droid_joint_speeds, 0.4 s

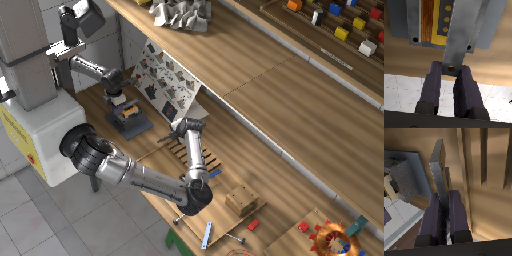R joints 46 43 -63 104 82 -60 51, 483 -114 112, 3 62 -78, -4 -78 -62, 8. L joints 55 42 -75 126 63 -96 74, 378 147 131, 0 -1 -100, -10 -100 1, 18. Torso joints 387. Base. Camera -344 -1048 1544, 47 47 -74, 73 -68 3

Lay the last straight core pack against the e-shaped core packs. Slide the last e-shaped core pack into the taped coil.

[-0.34, -0.12, 0.14, -0.02, 0.33, 0.53, -0.41, 1.00, -0.14, 0.45, 0.05, 0.18, -0.03, 0.19, -0.14, 1.00, -0.001, 0.000, 0.000, 0.000]
